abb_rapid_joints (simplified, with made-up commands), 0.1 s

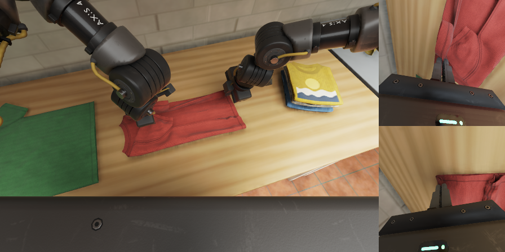R joints 95 26 -116 108 -54 -26 61, 568 -149 47, 42 13 -90, -86 -27 -44, 2. L joints 111 0 -127 133 -73 -25 -34, 452 145 92, 46 14 -88, -84 -26 -48, 4. Torso joints 698. Base. Head 0 60. Camera 116 0 577, 50 0 -87, 0 -100 0
T_ROB_R: MoveAbsJ [95.5,25.6,-115.6,108.5,-54.1,-25.6,60.8], v10, fine, tool0;
T_ROB_R: g_MoveTo 2.4;
T_ROB_L: MoveAbsJ [110.7,0.5,-127.0,132.8,-72.8,-24.7,-33.5], v10, fine, tool0;
T_ROB_L: g_MoveTo 4.1;
Set_torso [698.0];
Set_base [0.0,0.0,0.0];
Set_head [0.0,60.3];

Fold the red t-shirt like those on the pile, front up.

T_ROB_R: MoveAbsJ [94.2,27.0,-116.3,111.5,-52.2,-30.8,60.9], v150, fine, tool0;
T_ROB_R: g_MoveTo 4.0;
T_ROB_L: MoveAbsJ [109.6,-9.3,-132.3,135.4,-74.6,-29.0,-20.1], v400, fine, tool0;
T_ROB_L: g_MoveTo 4.9;
Set_head [-0.2,60.2];
